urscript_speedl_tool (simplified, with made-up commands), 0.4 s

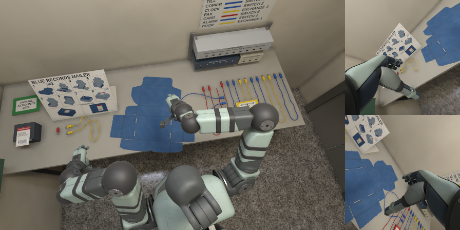R -6 840 344, 0 100 0, -34 0 94, 81, tips 13 -10 103, 18 89 104, 3 90 105, -11 90 102. L -377 902 134, 0 100 0, 34 0 -94, 81, tips 13 10 103, 18 -89 104, 3 -90 105, -11 -90 102. Base. Camera 2084, 0 94 35, 100 0 0

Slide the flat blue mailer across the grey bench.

right: speedl(in_tool([-0.002, 0.000, 0.000, 0.00, 0.00, 0.00]), a=5)
right: rq_move(0)
right: set_thumb([0.000, 0.000, 0.000])
right: set_index([0.000, 0.000, 0.000])
right: set_middle([0.000, 0.000, 0.000])
right: set_ring([0.000, 0.000, 0.000])
left: speedl(in_tool([0.001, -0.007, 0.019, -0.06, -0.02, 0.06]), a=5)
left: rq_move(0)
left: set_thumb([0.000, 0.000, 0.000])
left: set_index([0.000, 0.000, 0.000])
left: set_middle([0.000, 0.000, 0.000])
left: set_ring([0.000, 0.000, 0.000])
set_base([0.000, 0.000, 0.000])
